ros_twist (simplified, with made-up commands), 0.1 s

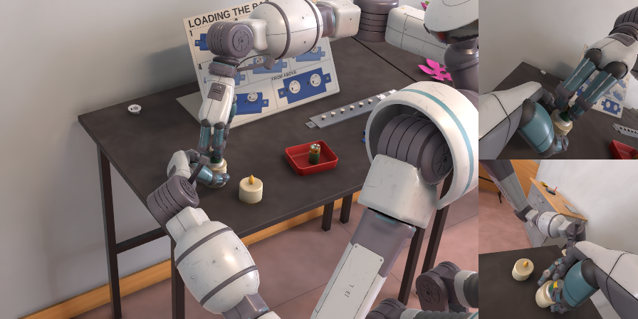R 555 326 101, 1 0 -100, -50 86 0, 16, tips 22 39 153, 30 74 154, 6 77 155. L 558 334 36, 0 -87 -49, -100 0 1, 47, tips 21 -26 153, 30 -92 155, 6 -94 154. Camera -585 1274 1214, 59 -53 -61, -64 -76 4

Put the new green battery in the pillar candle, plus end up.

right_twist: {linear: {x: 0.000, y: 0.001, z: -0.026}, angular: {x: 0.00, y: 0.00, z: 0.00}}
right_gripper: {position: 0.001}
right_thumb: {thumb_x: 0.000, thumb_y: 0.000, thumb_z: 0.000}
right_index: {index_x: 0.000, index_y: 0.000, index_z: 0.000}
right_middle: {middle_x: 0.000, middle_y: 0.000, middle_z: 0.000}
left_twist: {linear: {x: 0.000, y: 0.000, z: 0.000}, angular: {x: 0.00, y: 0.00, z: 0.00}}
left_gripper: {position: 0.032}
left_thumb: {thumb_x: 0.000, thumb_y: 0.000, thumb_z: 0.000}
left_index: {index_x: 0.000, index_y: 0.000, index_z: 0.000}
left_middle: {middle_x: 0.000, middle_y: 0.000, middle_z: 0.000}
